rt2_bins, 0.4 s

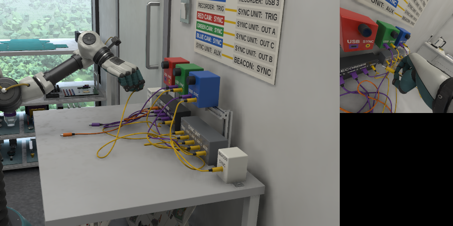R 538 -537 141, 32 -18 -93, 33 -90 29, 0, tips 17 40 106, 19 54 108, 6 45 63, -10 43 56, -22 42 51. Base. Camera -37 -1670 494, 50 81 -31, 85 -52 3

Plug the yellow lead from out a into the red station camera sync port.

0 152 137 134 133 127 32 255 128 128 128 128 128 128 128 128 128 128 128 128 128 128 128 128 128 128
